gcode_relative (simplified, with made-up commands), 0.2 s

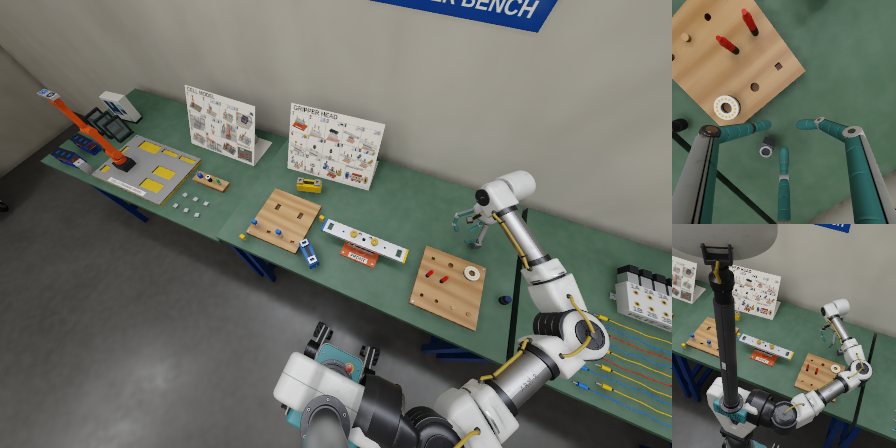R 686 -254 124, 0 0 -100, 93 36 0, 45, tips 0 -29 199, 25 14 199, -25 15 199. Base. Camera 115 19 973, 43 20 -88, 41 -91 -1

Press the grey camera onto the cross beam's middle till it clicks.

G91 G1 X12.9 Y-30.6 Z-11.4 A0.2 B-0.3 C2.7 S44.5
